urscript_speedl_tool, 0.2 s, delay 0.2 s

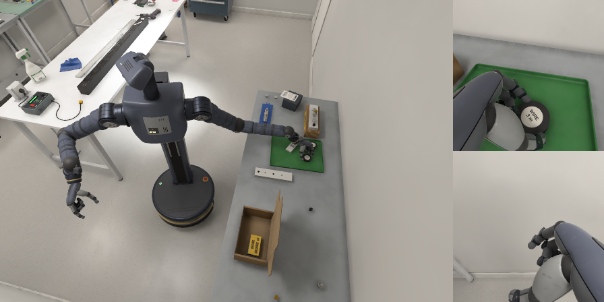R -634 1074 448, 56 77 -31, -48 0 -88, 47, tips 15 4 124, 15 89 126, 6 43 75, -10 40 66, -21 39 60. L 518 1256 874, 21 83 -52, -93 0 -37, 33, tips 15 -12 124, 15 -77 125, 6 -44 71, -10 -40 63, -21 -40 57. Base. Camera 2126, 0 81 59, 100 -1 0

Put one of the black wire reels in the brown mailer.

speedl(in_tool([0.000, 0.000, 0.000, 0.00, 0.00, 0.00]), a=5) # right
rq_move(130) # right
set_thumb([0.000, 0.000, 0.000]) # right
set_index([0.000, 0.000, 0.000]) # right
set_middle([0.000, 0.000, 0.000]) # right
set_ring([0.000, 0.000, 0.000]) # right
set_little([0.000, 0.000, 0.000]) # right
speedl(in_tool([0.081, 0.034, -0.097, 0.00, 0.00, 0.00]), a=5) # left
rq_move(206) # left
set_thumb([0.000, 0.000, 0.000]) # left
set_index([0.000, 0.000, 0.000]) # left
set_middle([0.000, 0.000, -0.014]) # left
set_ring([0.000, 0.000, -0.006]) # left
set_little([-0.003, -0.001, -0.005]) # left
set_base([0.000, 0.000, 0.00])
